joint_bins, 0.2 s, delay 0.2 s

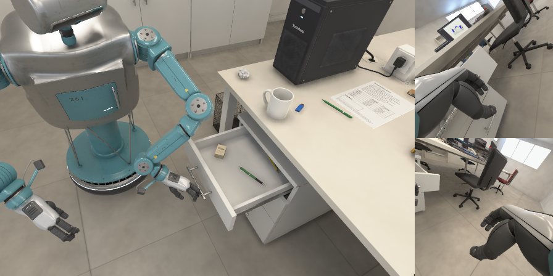R joints 87 59 -77 118 -131 45 -123, 596 -155 633, -2 32 -95, 95 29 8, 53, tips 15 13 124, 21 81 125, 4 81 125. L joints 92 24 -116 97 25 -106 142, 584 228 488, 19 28 -94, -59 -73 -34, 39, tips 15 -19 124, 21 -74 125, 4 -73 125. Torso joints 26. Camera 1043 31 1367, -59 34 -73, 44 90 6

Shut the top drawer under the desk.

128 128 128 128 128 128 128 141 128 128 128 128 128 128 128 128 128 130 148 125 127 124 140 129 110 128 128 128 128 128 128 128 128 128 128
